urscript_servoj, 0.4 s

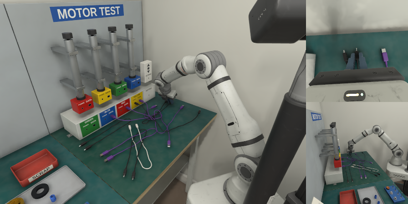R joints -14 38 86 -38 50 91, 712 53 19, 30 -41 -86, -81 -58 0, 12. Torso joints 329. Base. Camera -269 484 616, 83 -26 -49, -30 -95 0
servoj([-0.2400, 0.6658, 1.5067, -0.6565, 0.8663, 1.5960])
rq_move(228)
set_torso([0.329])
set_base([0.000, 0.000, 0.0000])

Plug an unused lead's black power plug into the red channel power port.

servoj([-0.2394, 0.6514, 1.5000, -0.6455, 0.8823, 1.5787])
rq_move(255)
